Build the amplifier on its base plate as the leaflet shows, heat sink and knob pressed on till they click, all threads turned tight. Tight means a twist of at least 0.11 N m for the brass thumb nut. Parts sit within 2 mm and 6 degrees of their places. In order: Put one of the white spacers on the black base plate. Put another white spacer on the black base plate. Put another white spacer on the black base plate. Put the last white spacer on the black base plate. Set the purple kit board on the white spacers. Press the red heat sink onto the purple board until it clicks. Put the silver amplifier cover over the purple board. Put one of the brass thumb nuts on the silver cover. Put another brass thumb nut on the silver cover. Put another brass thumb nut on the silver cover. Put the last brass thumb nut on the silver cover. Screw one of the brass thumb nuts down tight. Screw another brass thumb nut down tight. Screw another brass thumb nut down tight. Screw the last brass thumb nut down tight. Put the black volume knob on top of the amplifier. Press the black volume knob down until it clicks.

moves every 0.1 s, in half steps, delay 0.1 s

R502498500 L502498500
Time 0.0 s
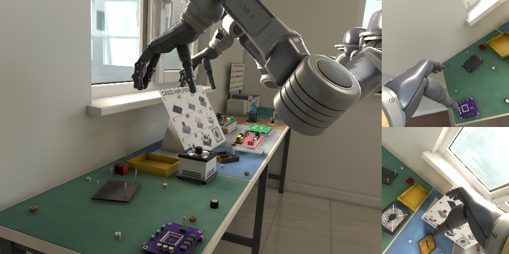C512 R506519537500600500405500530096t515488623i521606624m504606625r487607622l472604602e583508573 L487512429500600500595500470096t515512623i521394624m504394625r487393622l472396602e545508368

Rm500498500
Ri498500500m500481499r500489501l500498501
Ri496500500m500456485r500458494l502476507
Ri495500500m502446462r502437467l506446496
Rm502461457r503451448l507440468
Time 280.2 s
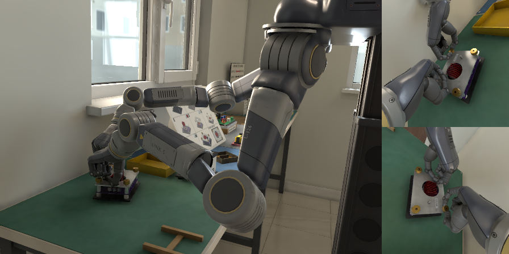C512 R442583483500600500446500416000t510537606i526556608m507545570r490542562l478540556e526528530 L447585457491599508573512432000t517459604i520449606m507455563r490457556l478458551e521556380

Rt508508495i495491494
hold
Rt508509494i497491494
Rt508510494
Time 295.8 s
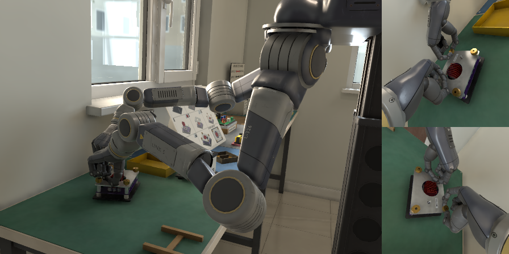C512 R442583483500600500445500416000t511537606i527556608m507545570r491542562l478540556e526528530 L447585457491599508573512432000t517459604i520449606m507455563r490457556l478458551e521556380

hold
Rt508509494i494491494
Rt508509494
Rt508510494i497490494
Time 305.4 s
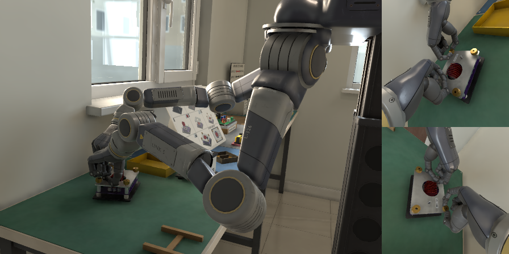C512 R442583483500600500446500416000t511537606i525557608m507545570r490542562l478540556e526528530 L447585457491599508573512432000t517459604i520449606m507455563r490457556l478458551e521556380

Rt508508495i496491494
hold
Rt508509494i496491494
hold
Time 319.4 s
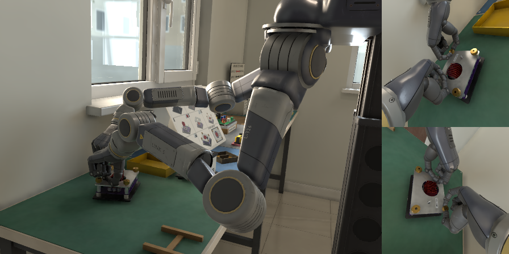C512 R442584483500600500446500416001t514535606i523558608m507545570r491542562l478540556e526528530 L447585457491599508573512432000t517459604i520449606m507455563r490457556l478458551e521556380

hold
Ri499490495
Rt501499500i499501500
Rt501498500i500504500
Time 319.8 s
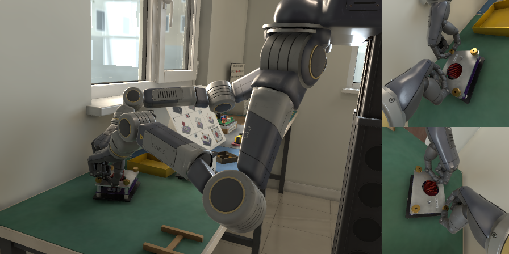C512 R442584483500600500446500416003t519534606i518559608m507545570r490542562l478540556e526528530 L447585457491599508573512432000t517459604i520449606m507455563r490457556l478458551e521556380

Rt501498499
Rt497499499i503502499
Rt492500500i507500500
Rt489501500i509497500
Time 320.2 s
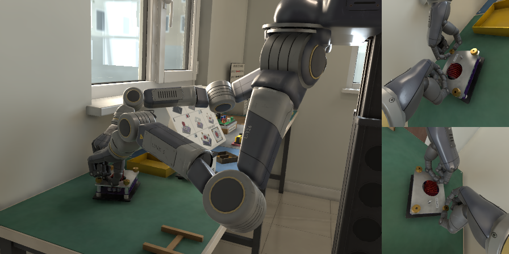C512 R442584483500600500446500416007t515532605i522563607m507545570r491542562l478540556e526528530 L447585457491599508573512432000t517459604i520449606m507455563r490457556l478458551e521556380

Rt491502500i508496500
Rt497504500i502494499
Rt504508498i497491497
Rt507512496i493489495
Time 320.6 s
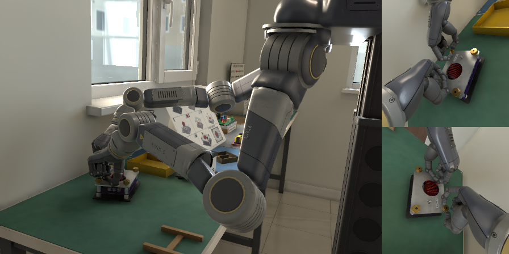C512 R442584483500600500446500416000t509537605i528556607m507545570r490542562l478540556e526528530 L447585457491599508573512432000t517459604i520449606m507455563r490457556l478458551e521556380

Rt508508497
hold
Rt508508496
Ri497491495
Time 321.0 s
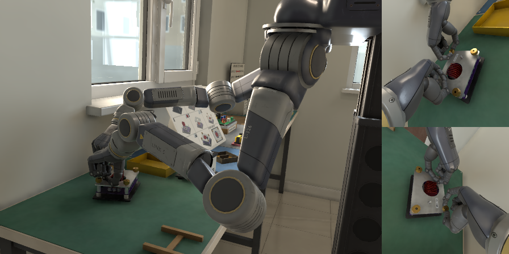C512 R442583483500600500446500416000t512536606i524557608m507545570r490542562l478540556e526528530 L447585457491599508573512432000t517459604i520449606m507455563r490457556l478458551e521556380

Rt508509495
Ri497491494
Rt508510494i497491494
Ri497490494
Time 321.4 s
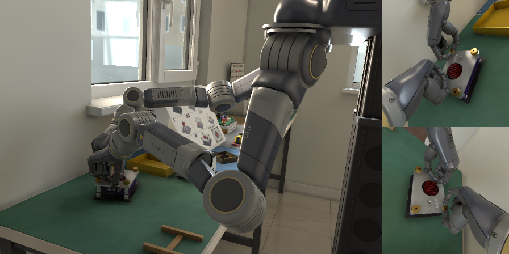C512 R442583483500600500445500416002t515535606i522558608m507545570r490542562l478540556e526528530 L447585457491599508573512432000t517459604i520449606m507455563r490457556l478458551e521556380

hold
Rt502499500i497500500
Rt502498499i499503500
Rt501498499i499504500
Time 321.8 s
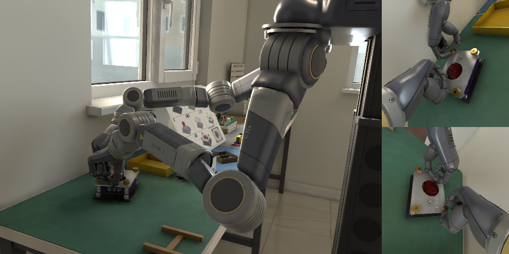C512 R442584483500600500446500416005t518533606i518561608m507545570r490542562l478540556e526528530 L447585457491599508573512432000t517459604i520449606m507455563r490457556l478458551e521556380

Rt499499499i501503499
Rt494500500i505501500
Rt490501500i509498500
Rt490502500i510496500
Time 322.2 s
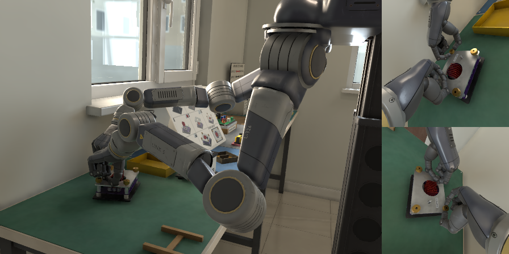C512 R442584483500600500446500416007t515532605i521563608m507545570r490542562l478540556e526528530 L447585457491599508573512432000t517459604i520449606m507455563r490457556l478458551e521556380

Rt494503500i505495499
Rt501507499i499493498
Rt506510497i494490496
Rt508511496i494489495
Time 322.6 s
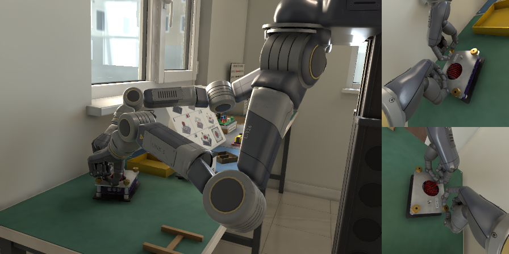C512 R442584483500600500446500416000t509538605i527556607m507545570r490542562l478540556e526528530 L447585457491599508573512432000t517459604i520449606m507455563r490457556l478458551e521556380

Rt508507497i495491496
hold
R500502500t508507496i494492495
Rt508508495
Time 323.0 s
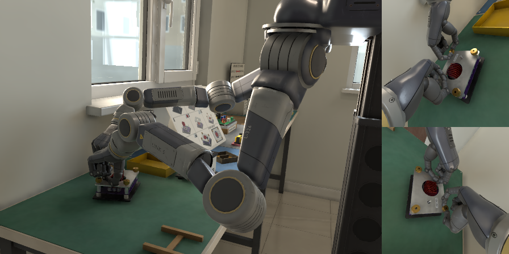C512 R442584483500600500445500416000t512537606i526557608m507545570r490542562l478540556e526528530 L447585457491599508573512432000t517459604i520449606m507455563r490457556l478458551e521556380

hold
Rt508510494i497491494
hold
Rt507511494i498490494
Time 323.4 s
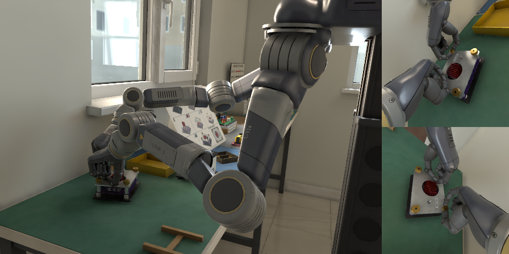C512 R442584483500600500446500416002t516535606i521558608m507545570r490542562l478540556e526528530 L447585457491599508573512432000t517459604i520449606m507455563r490457556l478458551e521556380

hold
Rt502499500i497502500
Rt502497499i498505499
Rt500498499
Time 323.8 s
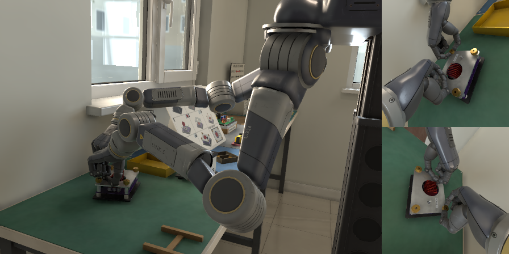C512 R442584483500600500446500416005t519533606i518561608m507545570r490542562l478540556e526528530 L447585457491599508573512432000t517459604i520449606m507455563r490457556l478458551e521556380

Rt496499500i503502500
Rt492501500i508499500
Rt489502500i510496500
Rt492503500i507495500
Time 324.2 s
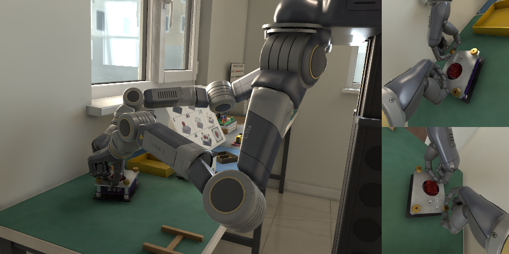C512 R442584483500600500446500416005t511533605i526562607m507545570r490542562l478540556e526528530 L447585457491599508573512432000t517459604i520449606m507455563r490457556l478458551e521556380

Rt498505499i501494499
Rt505509498i496491497
Rt508511496i494489495
Rt508507498
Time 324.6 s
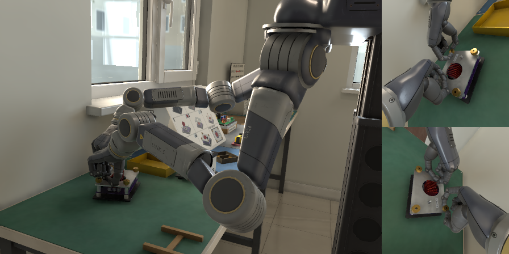C512 R442584483500600500445500416000t510538605i527556607m507545570r490542562l478540556e526528530 L447585457491599508573512432000t517459604i520449606m507455563r490457556l478458551e521556380

Rt507507497i494492495
Rt507507496
Rt508507496
Rt508509495i497491495
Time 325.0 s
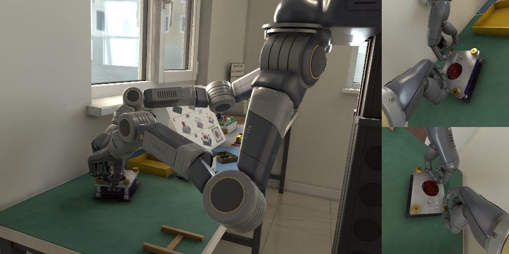C512 R442584483500600500446500416000t512536606i523557608m507545570r490542562l478540556e526528530 L447585457491599508573512432000t517459604i520449606m507455563r490457556l478458551e521556380

hold
Rt507510494
Ri498490494
Rt506511494
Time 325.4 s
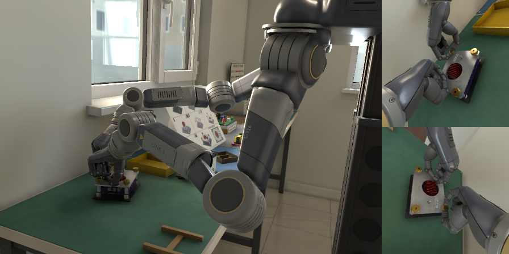C512 R441584483500600500445500416002t516535606i521559608m507545570r490542562l478540556e526528530 L447585457491599508573512432000t517459604i520449606m507455563r490457556l478458551e521556380

Rt503499500i497501500
Rt502498499i498504499
Rt501498499i499504499
Rt498498499i502502499
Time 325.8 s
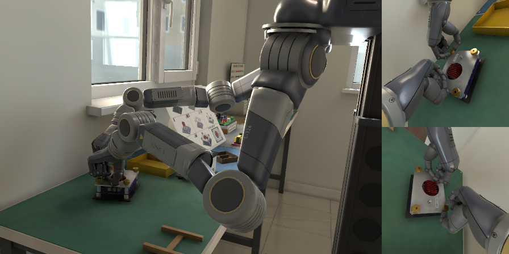C512 R442584483500600500446500416006t519533605i518562607m507545570r490542562l478540556e526528530 L447585457491599508573512432000t517459604i520449606m507455563r490457556l478458551e521556380

Rt493500500i506500500
Rt490501500i509498500
Rt491502500i509496500
Rt496504500i504495500
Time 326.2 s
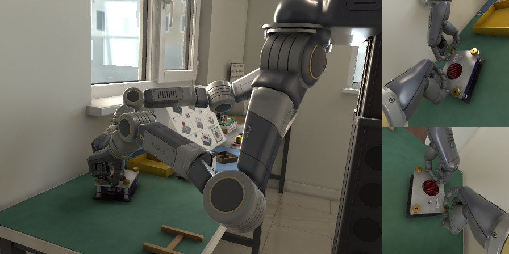C512 R442584483500600500446500416005t509533605i527561607m507545570r490542562l478540556e526528530 L447585457491599508573512432000t517459604i520449606m507455563r490457556l478458551e521556380

Rt502508499i498492498
Rt507511497i494489496
Rt508508497i494490495
hold
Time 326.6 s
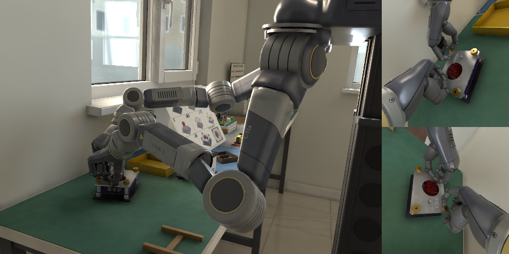C512 R442584483500600500445500416000t510538606i527556607m507545570r490542562l478540556e526528530 L447585457491599508573512432000t517459604i520449606m507455563r490457556l478458551e521556380

Rt507507496
Rt508508496
Ri495492495
Rt508508495
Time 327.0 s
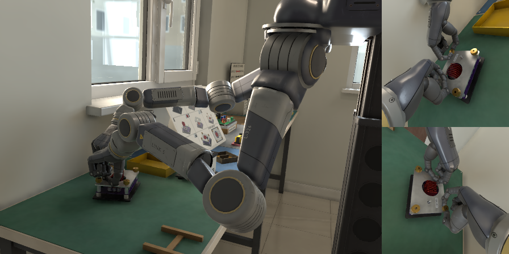C512 R441584483500600500445500416000t512537606i526557608m507545570r490542562l478540556e526528530 L447585457491599508573512432000t517459604i520449606m507455563r490457556l478458551e521556380

Ri495491494
Rt508510494i496491494
hold
Rt503499500i498500500
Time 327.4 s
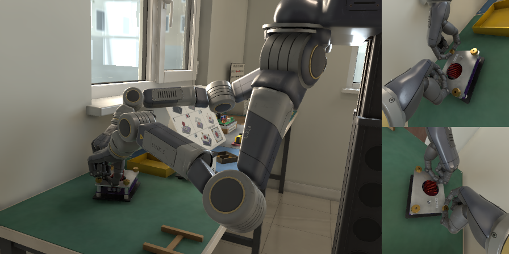C512 R442584483500600500446500416002t517535606i520559608m507545570r490542562l478540556e526528530 L447585457491599508573512432000t517459604i520449606m507455563r490457556l478458551e521556380

Ri499502500
Rt501498499i499504500
Rt500498499i501503499
Rt496499499i505501499
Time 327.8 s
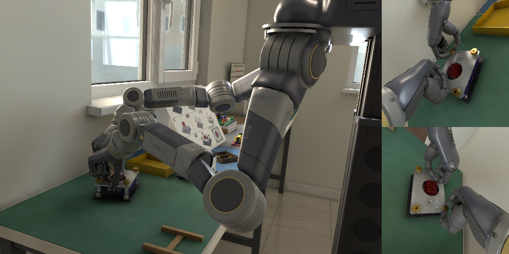C512 R442584483500600500446500416006t519533606i518562608m507545570r490542562l478540556e526528530 L447585457491599508573512432000t517459604i520449606m507455563r490457556l478458551e521556380

Rt491501500i508499500
Rt489502500i509496500
Rt493503500i506495500
Rt500506499i500493498
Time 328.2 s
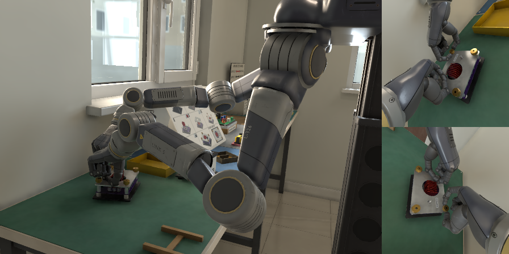C512 R442584483500600500446500416003t508534605i529560607m507545570r490542562l478540556e526528530 L447585457491599508573512432000t517459604i520449606m507455563r490457556l478458551e521556380

Rt506510497i495490496
Rt507511496i493489495
Rt507507498i494491496
Rt507507497
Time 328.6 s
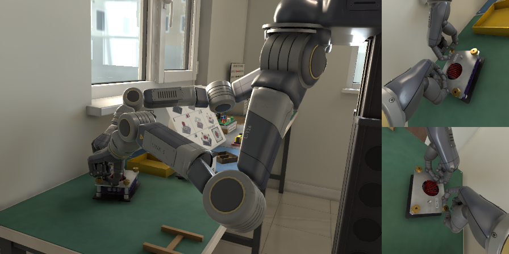C512 R442584483500600500446500416000t510537606i525557608m507545570r490542562l478540556e526528530 L447585457491599508573512432000t517459604i520449606m507455563r490457556l478458551e521556380

Rt508508496i497492495
Rt508508495
Ri497491494
Rt508509494i496491494
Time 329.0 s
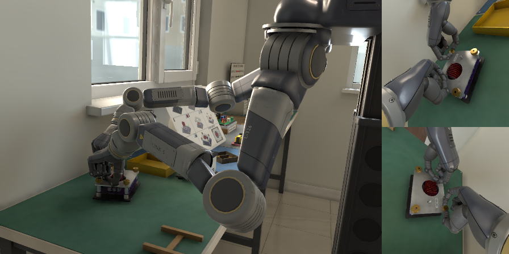C512 R441584483500600500445500416000t513536606i524557608m507545570r490542562l478540556e526528530 L447585457491599508573512432000t517459604i520449606m507455563r490457556l478458551e521556380

hold
Rt507510494
hold
Rt502509496i500492496
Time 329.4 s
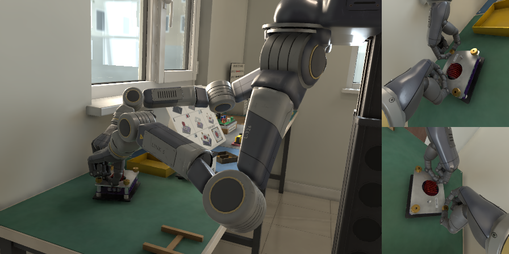C512 R441584483500600500445500416002t518535606i520559608m507545570r490542562l478540556e526528530 L447585457491599508573512432000t517459604i520449606m507455563r490457556l478458551e521556380

Rt501503498i499498498
Rt501498499i498504499
Rt501497500i499504500
Rt501498500
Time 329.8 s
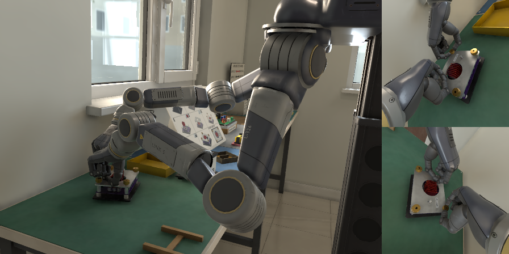C512 R442584483500600500446500416005t519533605i518562607m507545570r490542562l478540556e526528530 L447585457491599508573512432000t517459604i520449606m507455563r490457556l478458551e521556380

Rt500499500
Rt499500500i501501500
Rt500500501i500499500
Rt500499500i499500500m500500501r500500501l500500501
Rt499498501i499501500m499499504r499500502l501499503
hold
Rt499504501i501495500m500499503r500499503
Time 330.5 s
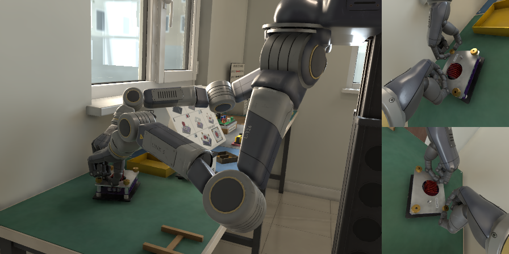C512 R442584483500600500446500416009t518530606i518564608m506544572r490541564l479540558e526528530 L447585457491599508573512432000t517459604i520449606m507455563r490457556l478458551e521556380

Rt500505500i501495500
Ri501495500m500500501
Rt500499499i500499499
Rt500502497i500496497m500500499r500500498l500500499
Rt501506496i501493496m500500497r500500497l500500497
Rt501508496i502492496r500500497
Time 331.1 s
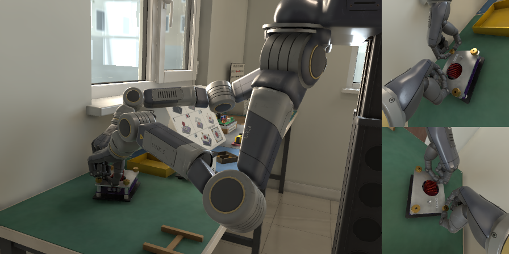C512 R442584483500600500445500416004t518533606i518560607m506543573r490540565l479539559e526528530 L447585457491599508573512432000t517459604i520449606m507455563r490457556l478458551e521556380

Rt501508497i502491496m500500497r500500497l501501497
Rm500500497r500500497
Rt501508497m500500497r500500497l501501498
Rm500500497r500500497l500500498
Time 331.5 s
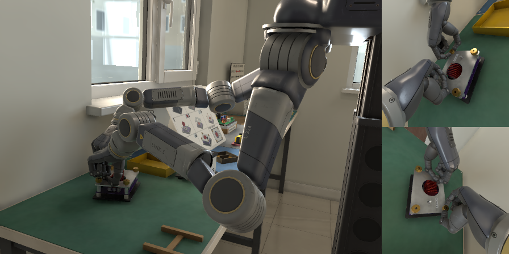C512 R441584483500600500445500416002t518534606i519559607m506544570r490540562l479540555e526528530 L447585457491599508573512432000t517459604i520449606m507455563r490457556l478458551e521556380

Rm500500497l500500498
Rm500500497r500501497l500500498
hold
Rm500501497l500501498
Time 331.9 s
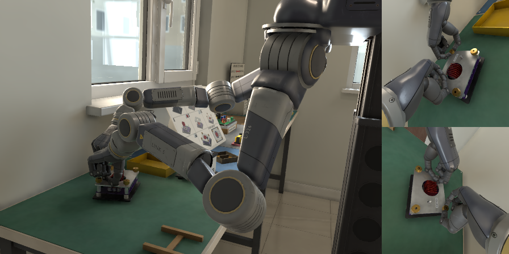C512 R442584483500600500445500416002t518534606i519559607m506544566r490541558l479540553e526528530 L447585457491599508573512432000t517459604i520449606m507455563r490457556l478458551e521556380

Rr499501499
hold
hold
Rr500501499l500501500
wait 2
Ri501493496m500500501r500500501
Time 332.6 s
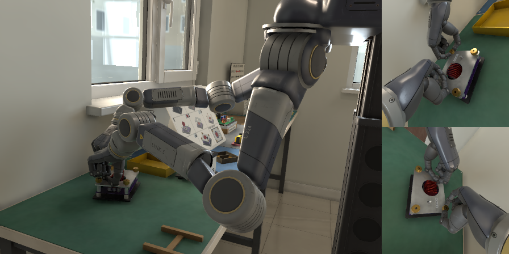C512 R442584483500600500445500416003t518534606i519559607m506545563r490543556l478542551e526528530 L447585457491599508573512432000t517459604i520449606m507455563r490457556l478458551e521556380

Rt500500499i500502499m500500502r500499502l500499501
Rt500498500i501505500m500500503r500499503l500499502
Rt497498500i503503500l501499502
Rt493499500i507500500m500500502r500500502l501500502
Rt491501500i509497500m500500502
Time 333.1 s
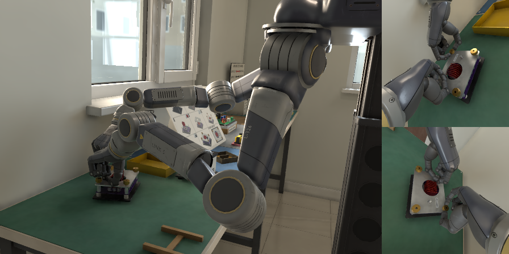C512 R442584483500600500446500416007t516532606i521563607m506545566r490542559l478541553e526528530 L447585457491599508573512432000t517459604i520449606m507455563r490457556l478458551e521556380

Rt492502500r500500502l500500501
Rt497505499i501495499m500500502l500499501
Rt503509498i496491497
Rt508512497i494489496
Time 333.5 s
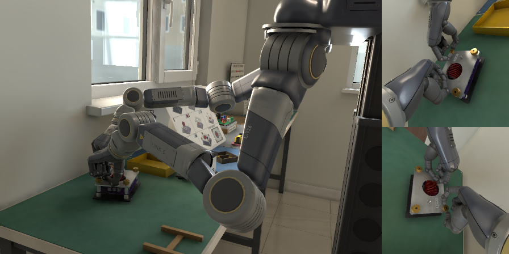C512 R442584483500600500446500416001t508536605i528558607m506544568r490542561l478541555e526528530 L447585457491599508573512432000t517459604i520449606m507455563r490457556l478458551e521556380

Rt509508498i495491496l500500501
Rt508507497
Ri494492495m500500501r500500501
Rt508507495
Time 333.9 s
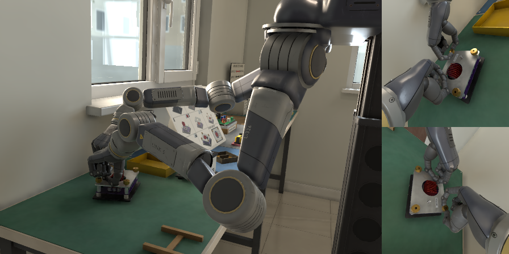C512 R441584483500600500445500416000t511537606i526557608m506544569r490542561l478540556e526528530 L447585457491599508573512432000t517459604i520449606m507455563r490457556l478458551e521556380

Rt508508495
Rt508509494l501500500
Rt507510494i497491494
Rt507511494
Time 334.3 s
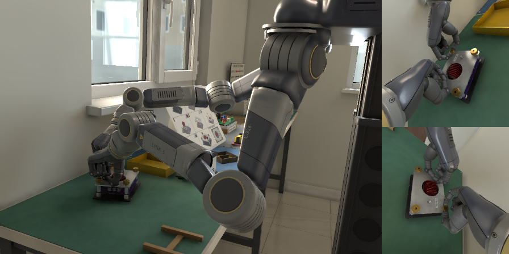C512 R441584483500600500445500416002t516535606i521558608m506544570r490542562l479540556e526528530 L447585457491599508573512432000t517459604i520449606m507455563r490457556l478458551e521556380

Ri499490495
Rt502500500i500501500
Rt502498500i500503500
Rt502498500i500504500
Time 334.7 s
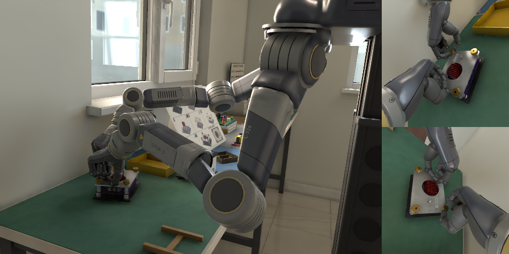C512 R442584483500600500446500416005t519533606i518561608m506544570r490542562l479540556e526528530 L447585457491599508573512432000t517459604i520449606m507455563r490457556l478458551e521556380

Rt499498499
Rt494499500i505501500
Rt489501500i509498500
Rt489503500i510496500
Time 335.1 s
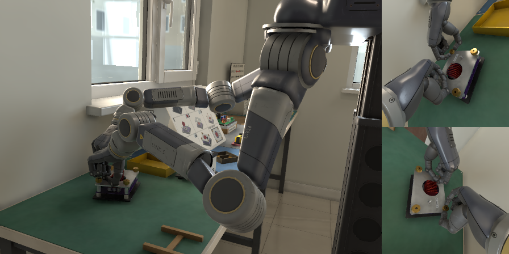C512 R442584483500600500446500416007t514532606i523563608m506544570r490542562l479540556e526528530 L447585457491599508573512432000t517459604i520449606m507455563r490457556l478458551e521556380

Rt493504499i505495499
Rt501507499i499493498
Rt506510497i494490496
Rt508511496i494489495
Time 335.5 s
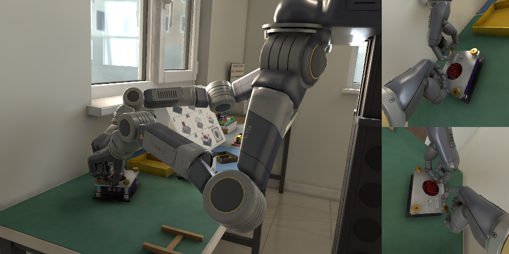C512 R442584483500600500446500416000t509538605i527556607m506544570r490542562l479540556e526528530 L447585457491599508573512432000t517459604i520449606m507455563r490457556l478458551e521556380

Rt508507497i495491495
hold
Rt508507496
Ri494492494
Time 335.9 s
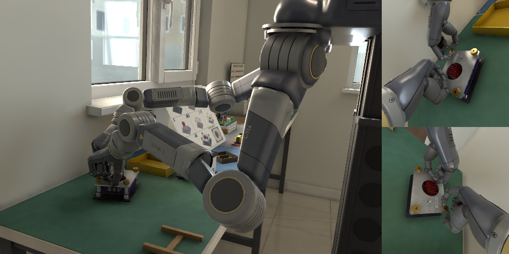C512 R441584483500600500445500416000t512537606i527556607m506544570r490542562l479540556e526528530 L447585457491599508573512432000t517459604i520449606m507455563r490457556l478458551e521556380

Rt508508495
Rt508509494i495491494
Rt508511494i498491495
hold
